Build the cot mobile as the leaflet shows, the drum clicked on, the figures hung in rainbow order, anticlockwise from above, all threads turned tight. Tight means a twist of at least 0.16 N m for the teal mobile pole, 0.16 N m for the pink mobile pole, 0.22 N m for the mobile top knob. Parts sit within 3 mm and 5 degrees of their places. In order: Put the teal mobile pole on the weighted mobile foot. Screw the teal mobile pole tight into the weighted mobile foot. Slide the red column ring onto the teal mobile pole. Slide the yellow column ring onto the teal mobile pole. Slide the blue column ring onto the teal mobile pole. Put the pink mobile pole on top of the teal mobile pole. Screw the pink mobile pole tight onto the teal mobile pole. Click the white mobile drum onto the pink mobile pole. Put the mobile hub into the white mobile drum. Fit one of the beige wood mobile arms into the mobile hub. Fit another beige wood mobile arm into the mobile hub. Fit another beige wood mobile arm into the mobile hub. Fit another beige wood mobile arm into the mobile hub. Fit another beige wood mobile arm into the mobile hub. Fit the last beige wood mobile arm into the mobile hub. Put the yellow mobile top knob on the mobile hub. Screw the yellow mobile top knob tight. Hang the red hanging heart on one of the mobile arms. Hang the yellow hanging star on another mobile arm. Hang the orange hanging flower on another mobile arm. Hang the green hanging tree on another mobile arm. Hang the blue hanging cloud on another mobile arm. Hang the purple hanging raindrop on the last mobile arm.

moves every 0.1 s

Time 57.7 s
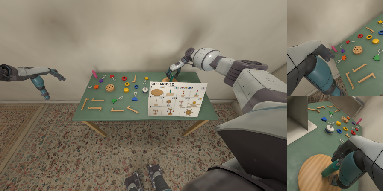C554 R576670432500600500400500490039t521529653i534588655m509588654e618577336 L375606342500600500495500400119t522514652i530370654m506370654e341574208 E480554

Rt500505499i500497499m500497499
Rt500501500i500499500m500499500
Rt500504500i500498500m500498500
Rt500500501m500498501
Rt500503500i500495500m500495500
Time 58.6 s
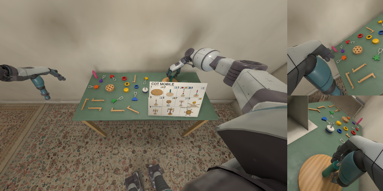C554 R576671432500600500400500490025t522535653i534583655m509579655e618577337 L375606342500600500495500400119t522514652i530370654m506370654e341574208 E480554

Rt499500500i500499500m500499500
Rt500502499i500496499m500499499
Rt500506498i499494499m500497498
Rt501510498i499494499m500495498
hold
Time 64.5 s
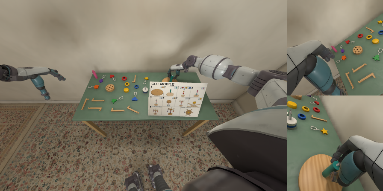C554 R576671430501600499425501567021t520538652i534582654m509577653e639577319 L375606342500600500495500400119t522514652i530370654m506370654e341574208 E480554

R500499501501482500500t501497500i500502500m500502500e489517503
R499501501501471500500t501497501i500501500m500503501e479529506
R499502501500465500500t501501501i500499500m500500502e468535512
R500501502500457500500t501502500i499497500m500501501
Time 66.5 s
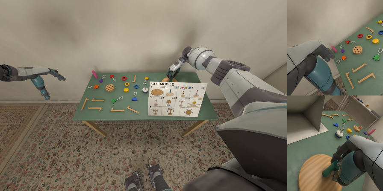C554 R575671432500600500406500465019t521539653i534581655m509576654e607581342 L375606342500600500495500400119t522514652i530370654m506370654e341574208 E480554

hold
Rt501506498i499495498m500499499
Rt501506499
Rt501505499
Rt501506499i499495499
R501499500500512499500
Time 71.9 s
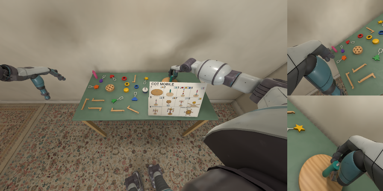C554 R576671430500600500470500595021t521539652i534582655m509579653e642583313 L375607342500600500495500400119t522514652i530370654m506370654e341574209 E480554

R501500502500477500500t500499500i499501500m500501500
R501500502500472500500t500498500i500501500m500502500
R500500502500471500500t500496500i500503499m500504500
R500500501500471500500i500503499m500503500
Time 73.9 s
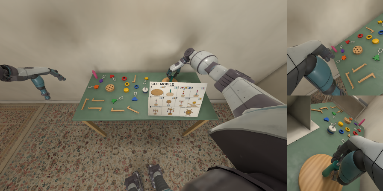C554 R576671432501600500401501486019t521540653i534582654m509578654e616589332 L375607342500600500495500400119t522514652i530370654m506370654e341574208 E480554

R502499497500545501500m500498499
R501499497501545501500t502508498i500495499m500497499
R501499498501541501500t502509498e540486471
R500499498501537501500t501506498i499496499m500497499
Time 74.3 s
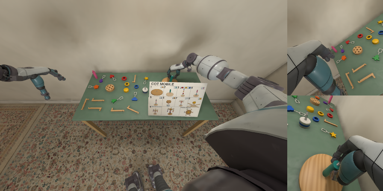C554 R576671431501600499414502550019t521541652i534583654m509578654e634587319 L375606342500600500495500400119t522514652i530370654m506370654e341574208 E480554

R500499498501533501500t500502500i499499500m500499500
R499499499501525501500t500499500i499501500m500501500
R499499500501505500500
R500500501501485500500t501499500i500501500m500501500
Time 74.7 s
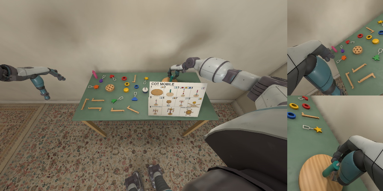C554 R576670430501600500433501575022t520539653i533584654m509579654e640582315 L375606342500600500495500400119t522514652i530370654m506370654e341574208 E480554

R501501502500471500500i500502500m500501500
R500501502500465500500t501498500i500501500
R499500502500461500500t501501500m500499500
R498500502500458500500t501505499i500497500m500497499
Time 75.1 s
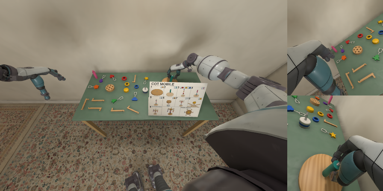C554 R576671431501600501407500538024t521538653i533585654m509580654e632588321 L375606342500600500495500400119t522514652i530370654m506370654e341574208 E480554

R498500501499457500500t501510497i500495499m500495498e453503536
R498500501499458500500t501510497
R498499501499470499500
R498499500499486499500t500508498i499496499
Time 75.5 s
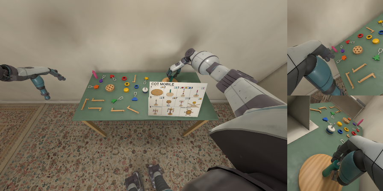C554 R576671431499600501401499485019t522541652i534584654m509577653e614589333 L375607342500600500495500400119t522514652i530370654m506370654e341574208 E480554

hold
hold
hold
R500499499499521499500
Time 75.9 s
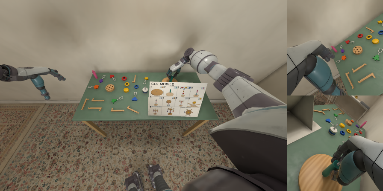C554 R576671432500600500402500482019t522541652i533584654m509577653e612589335 L375606342500600500495500400119t522514652i530370654m506370654e341574208 E480554

R501499498499541499500
R502499497500548500500m500499500e557496459
R502499497501544501500t502509498m500498500e548485467
R500499497501540501500
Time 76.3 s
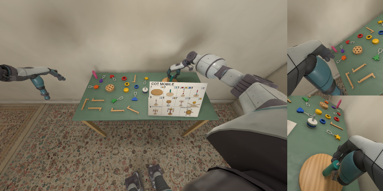C554 R576671431502600499408502539018t520542652i533584654m509577653e631587322 L375606342500600500495500400119t522514652i530370654m506370654e341574208 E480554

R499499498501536501500
R499500498501533501500t501505499i500497500
R499499498501531501500t500501500i500499500m500500499
R499500498501523501500t500499500i500501500m500501500e510497490
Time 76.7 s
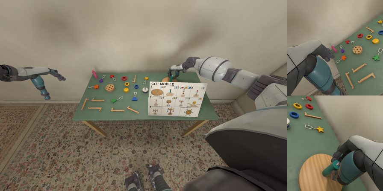C554 R576671430501600499432501573019t520541653i534584654m509577654e640581316 L375606342500600500495500400119t522514652i530370654m506370654e341574208 E480554

R499500499501502500500m500501500
R499500501501483500500t501499500i500501500m500501500
R500500502500472500500i500502500m500501500
R500501502500468500500t500497500i500504500m500504500
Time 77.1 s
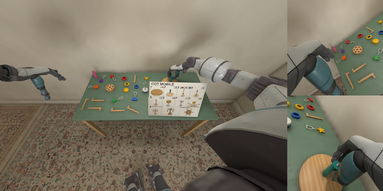C554 R576671430501600500426501567022t521539653i534585654m509579654e639583316 L375606342500600500495500400119t522514652i530370654m506370654e341574208 E480554

R500500502500463500500i500502500m500504500
R499500502500459500500t501499501i500500501m500501501
R499500503500455500500i500495501m500497501
R499501503499453499500t501501500i500492500
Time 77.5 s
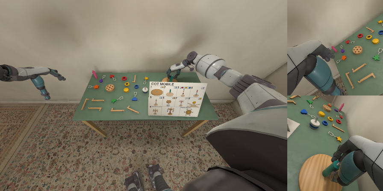C554 R576671431500600501402500518026t521538654i534587655m509581655e626589325 L375606342500600500495500400119t522514652i530370654m506370654e341574209 E480554

R498500502499453499500m500496500
R497499502499455498500t500502499i500497499m500499499
R499499501499469498500t500506499i499497499m500498499
R500499501499486498500t501510498i499495499m500497499
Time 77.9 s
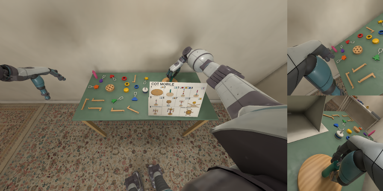C554 R575671432499600501408499461021t521538653i534582655m509578654e603588340 L375607342500600500495500400119t522514652i530370654m506370654e341574208 E480554

Rt501513497i499495499m500496499
Rt501509497m500498499
Rt501507498
R501500499500507499500t502508498i500494498m500498499e515500494
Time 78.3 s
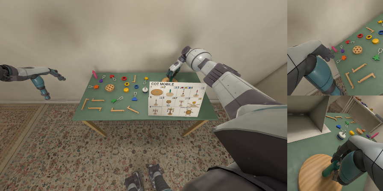C554 R575671432500600500409500459018t521541653i533582655m509576653e600587342 L375606342500600500495500400119t522514652i530370654m506370654e341574208 E480554

R502500499500525499500t502510498i500493498m500497499
R504500498500541499500t502509498m500498500
R505499497500550500500t502511497
R504499497501551501500t503509498e562497455
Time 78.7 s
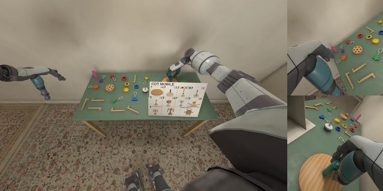C554 R576671432502600499400502505017t520541653i534582654m509576654e620589330 L375606342500600500495500400119t522514652i530370654m506370654e341574208 E480554

R502499497501547502500t503508498i499495499e553490462
R501499497501542502500t503506498i499495499m500498499
R500499497501537501500t501502499i499498499m500499499
R500499497501533501500t499500500i500499500m500501500e522491481 L500499500
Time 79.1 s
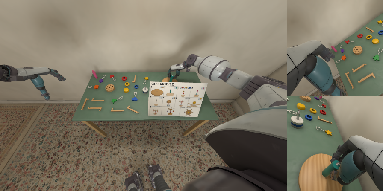C554 R576671431501600499417502556018t520541653i534583655m509576654e637585318 L375606342500600500495500400119t522514652i530370654m506370654e341574208 E480554

Rt500499500i500501500
R500500499501495500500m500501500
R500500501501477500500t501499500i500501500m500501500
R500501502500466500500t500498500i500502500m500502500
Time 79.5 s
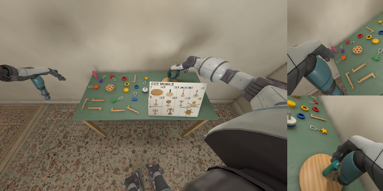C554 R576671431501600500421501562021t520540653i535585655m509578654e637586317 L375607342500600500495500400119t522514652i530370654m506370654e341574209 E480554

R500500502500462500500t502499501i499499500
R498500502500457500500t502502500i499496499m500499500
R498500502500452500500t502507499i499494499m500496499
R498500502499450499500t501511497i499493498m500494498
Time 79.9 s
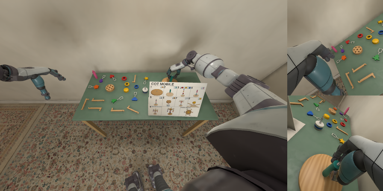C554 R576671431500600501401500517021t521540653i534584655m509579654e621591328 L375606342500600500495500400119t522514652i530370654m506370654e341574209 E480554

R498500502499451498500
R498499502499464498500i499494499
R499499501499482498500
Rt500510497
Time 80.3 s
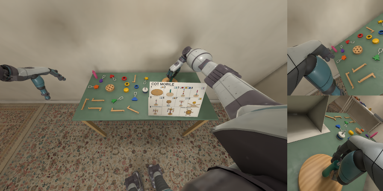C554 R576671432499600501408499460019t522541653i534583654m509577654e602588341 L375607342500600500495500400119t522514652i530370654m506370654e341574208 E480554

hold
hold
R501500499500517499500
R502500499500535500500e555510466
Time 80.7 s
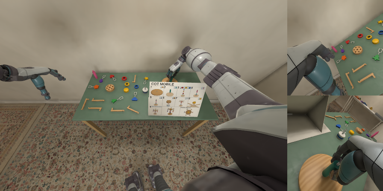C554 R576671432501600500406501465018t522541653i534582655m509576653e604588340 L375607342500600500495500400119t522514652i530370654m506370654e341574208 E480554

R504499497500547500500
R504499497500549501500
R502499498501547501500
R501499498501544501500t501508498i499495499m500497499e547490465
